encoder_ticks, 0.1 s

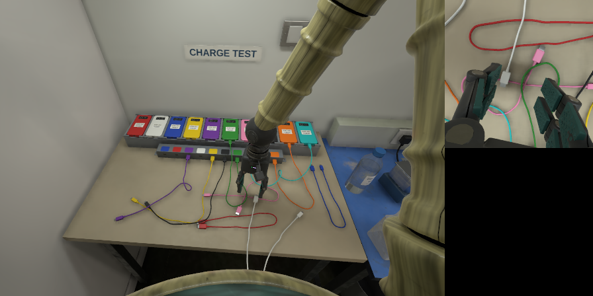R joints 140 13 9 130 -36 -21 62, 532 -197 882, -10 6 -99, 46 89 0, 60. Torso joints 644. Base. Camera 130 -17 1496, 70 -14 -70, -19 -98 0
3641,2191,2150,3523,1637,1808,2755,60,644,0,0,2048

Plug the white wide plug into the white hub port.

3641,2191,2126,3546,1615,1834,2767,60,643,0,0,2048
